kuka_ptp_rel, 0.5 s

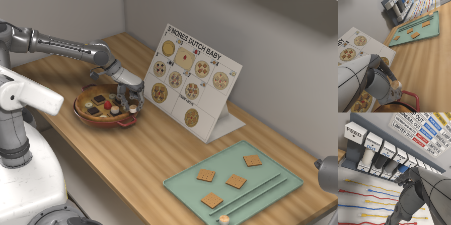R joints 63 71 -38 81 -116 79 -145, 713 -409 237, 0 0 -100, 97 -26 0, 104, tips 9 -10 133, 25 112 135, 7 113 135, -11 113 131. L joints 50 100 -63 110 114 -37 -27, 552 495 103, 1 0 -100, -77 63 -1, 10, tips 16 -33 134, 16 -71 135, 7 -48 70, -11 -45 62. Torso joints 693. Base. Camera -81 -942 1163, 39 72 -57, 87 -48 -1

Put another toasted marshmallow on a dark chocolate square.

R: PTP_REL {A1 0.02, A2 -0.07, A3 -0.02, A4 -0.10, A5 -0.03, A6 -0.01, A7 -0.04}
L: PTP_REL {A1 -7.50, A2 7.30, A3 0.38, A4 -10.11, A5 22.31, A6 -3.85, A7 -26.17}
L: GRIP(0.0)
